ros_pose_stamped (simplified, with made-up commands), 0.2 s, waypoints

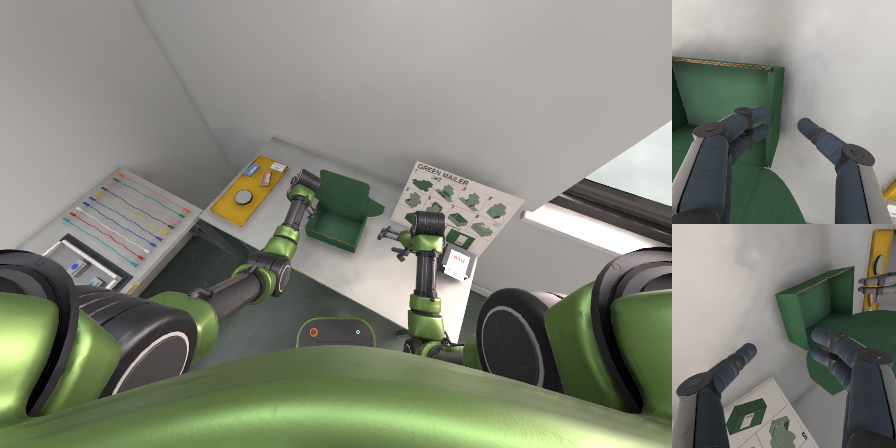R 428 -199 188, 33 48 -81, 47 67 58, 60, tips 0 -39 145, 12 38 147, -12 38 146. L 601 132 113, -6 -13 -99, 39 91 -14, 29, tips 0 24 146, 12 -23 147, -12 -22 147. Base. Head 0 62. Camera 98 -1 964, 47 0 -88, 0 -100 0
right_pose: {position: {x: 0.4279, y: -0.1993, z: 0.1877}, orientation: {x: 0.285, y: 0.909, z: 0.292, w: 0.089}}
right_gripper: {position: 0.0604}
right_thumb: {thumb_x: 0.0000, thumb_y: -0.0394, thumb_z: 0.1453}
right_index: {index_x: 0.0115, index_y: 0.0381, index_z: 0.1465}
right_middle: {middle_x: -0.0115, middle_y: 0.0380, middle_z: 0.1465}
left_pose: {position: {x: 0.6015, y: 0.1320, z: 0.1130}, orientation: {x: -0.198, y: -0.978, z: 0.068, w: 0.015}}
left_gripper: {position: 0.0292}
left_thumb: {thumb_x: 0.0000, thumb_y: 0.0238, thumb_z: 0.1457}
left_index: {index_x: 0.0115, index_y: -0.0227, index_z: 0.1465}
left_middle: {middle_x: -0.0115, middle_y: -0.0224, middle_z: 0.1467}
base: {forward: 0.0000, left: 0.0000, turn_left: 0.000}
head: {pan: -0.004, tilt: 1.083}

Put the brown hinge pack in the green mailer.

right_pose: {position: {x: 0.4280, y: -0.1997, z: 0.1872}, orientation: {x: 0.286, y: 0.909, z: 0.291, w: 0.088}}
right_gripper: {position: 0.0601}
right_thumb: {thumb_x: 0.0000, thumb_y: -0.0398, thumb_z: 0.1454}
right_index: {index_x: 0.0115, index_y: 0.0378, index_z: 0.1465}
right_middle: {middle_x: -0.0115, middle_y: 0.0381, middle_z: 0.1462}
left_pose: {position: {x: 0.6014, y: 0.1321, z: 0.1126}, orientation: {x: -0.198, y: -0.978, z: 0.069, w: 0.016}}
left_gripper: {position: 0.0296}
left_thumb: {thumb_x: 0.0000, thumb_y: 0.0233, thumb_z: 0.1455}
left_index: {index_x: 0.0115, index_y: -0.0229, index_z: 0.1470}
left_middle: {middle_x: -0.0115, middle_y: -0.0225, middle_z: 0.1462}
base: {forward: 0.0001, left: 0.0000, turn_left: -0.001}
